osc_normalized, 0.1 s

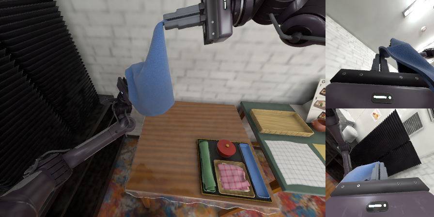R 469 29 1394, -10 98 -18, 50 20 84, 2. L 535 147 1237, 0 -42 91, -73 -62 -29, 3. Base. Head 6 44. Camera 138 9 1454, 71 8 -70, 11 -99 0

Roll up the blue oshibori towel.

[0.000, 0.000, 0.000, 0.000, 0.000, 0.000, 0.94, 0.002, 0.001, -0.002, 0.000, 0.000, 0.000, 0.93, 0.000, 0.000, 0.000, 0.000, 0.000]
